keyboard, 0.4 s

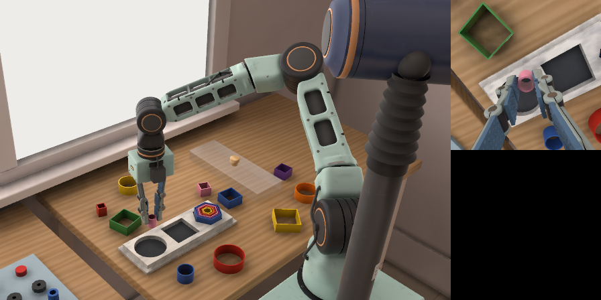R -127 886 1119, 0 100 1, 87 -1 49, 22. Base. Camera 970, 3 52 85, 100 -7 0

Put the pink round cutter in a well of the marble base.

> d3 f2 s41 x4
